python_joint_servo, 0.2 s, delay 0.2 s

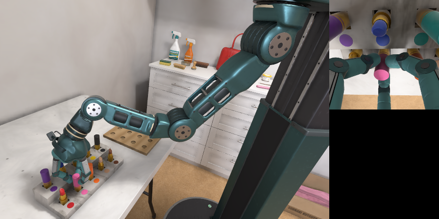R joints -3 30 79 19 -73 158, 600 69 72, -2 6 -100, -89 -45 -1, 15, tips 0 -15 151, 10 5 150, -18 10 152. Torso joints 631. Base. Camera 422 490 551, -15 -88 -46, -99 11 12
arm.servo_j([-0.051, 0.529, 1.374, 0.326, -1.267, 2.754])
arm.gripper.move(0.015)
arm.move_thumb(0.000, -0.015, 0.151)
arm.move_index(0.010, 0.005, 0.150)
arm.move_middle(-0.018, 0.010, 0.152)
torso.move(0.631)
base.move(0.000, 0.000, 0.000)

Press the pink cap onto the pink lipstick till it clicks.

arm.servo_j([-0.051, 0.534, 1.378, 0.325, -1.284, 2.761])
arm.gripper.move(0.027)
arm.move_thumb(0.000, -0.022, 0.152)
arm.move_index(0.018, 0.010, 0.150)
arm.move_middle(-0.023, 0.013, 0.152)
